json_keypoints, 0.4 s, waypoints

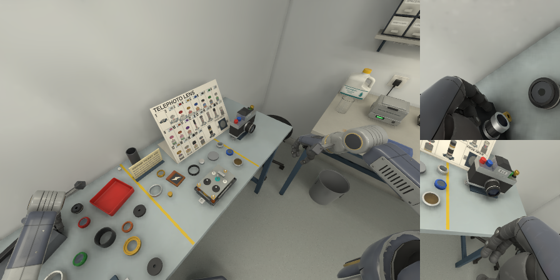R 484 -398 192, 0 0 -100, 99 17 0, 21, tips 14 29 124, 23 64 125, 7 65 125, -10 40 66, -21 39 60. L 397 539 36, -23 13 -97, -50 -87 0, 35, tips 15 -13 124, 15 -81 126, 7 -44 74, -10 -40 66, -21 -39 59. Base. Camera 114 -9 701, 70 -8 -71, -11 -99 0
{"right": {"points": [483.3, -398.0, 311.6, 463.5, -401.2, 191.5, 504.0, -394.4, 191.7], "thumb": [14.5, 28.7, 124.3], "index": [23.4, 64.4, 125.0], "middle": [6.6, 65.3, 125.3], "ring": [-9.8, 39.6, 65.9], "little": [-21.0, 38.9, 59.9]}, "left": {"points": [423.9, 523.9, 152.3, 383.2, 515.5, 36.4, 410.4, 563.0, 36.4], "thumb": [14.8, -12.6, 124.5], "index": [15.0, -81.0, 125.6], "middle": [6.5, -43.8, 74.4], "ring": [-9.6, -40.3, 65.8], "little": [-21.2, -38.8, 59.3]}, "base": [0.0, 0.0, 0.000]}

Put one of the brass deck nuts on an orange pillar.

{"right": {"points": [483.3, -398.9, 311.0, 463.5, -402.0, 190.9, 504.0, -395.1, 191.1], "thumb": [14.6, 28.8, 124.3], "index": [23.4, 64.8, 125.6], "middle": [6.6, 65.1, 125.3], "ring": [-9.9, 40.0, 65.4], "little": [-21.2, 39.7, 59.3]}, "left": {"points": [406.4, 522.8, 150.6, 365.2, 517.5, 34.8, 395.5, 562.7, 34.7], "thumb": [14.9, -12.3, 124.5], "index": [15.0, -81.1, 125.6], "middle": [6.5, -43.8, 74.7], "ring": [-9.7, -39.6, 65.2], "little": [-20.7, -38.8, 59.2]}, "base": [0.1, -0.7, 0.000]}
